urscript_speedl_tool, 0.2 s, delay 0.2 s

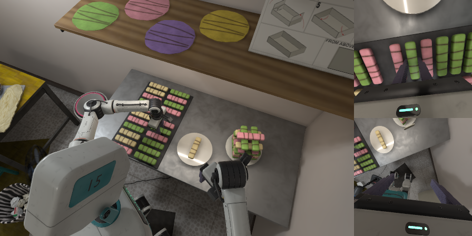R 108 763 142, 0 100 0, 60 0 -80, 128. L -136 1153 594, 0 100 0, -41 0 -91, 33. Base. Camera 1175, -3 86 50, 100 3 0

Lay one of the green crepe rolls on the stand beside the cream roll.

speedl(in_tool([0.000, 0.000, 0.000, 0.00, 0.00, 0.00]), a=5) # right
rq_move(0) # right
speedl(in_tool([0.006, 0.001, -0.094, 0.00, -0.02, -0.02]), a=5) # left
rq_move(192) # left
set_base([0.000, 0.000, 0.00])
